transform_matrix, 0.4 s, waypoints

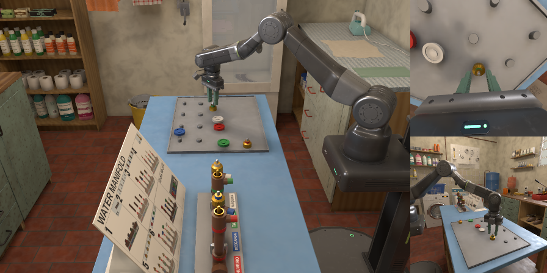R 603 -442 55, 0 0 -100, 61 -79 0, 34. Base. Camera 602 1077 791, 2 -85 -52, -100 -1 -3
matrix: 0.794 0.608 -0.005 0.603 0.608 -0.794 0.000 -0.442 -0.004 -0.003 -1.000 0.055; gripper: 0.034
base: 0.000 0.000 0.000

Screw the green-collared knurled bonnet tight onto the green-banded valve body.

matrix: 0.794 0.608 -0.003 0.602 0.608 -0.794 -0.001 -0.443 -0.003 -0.001 -1.000 0.039
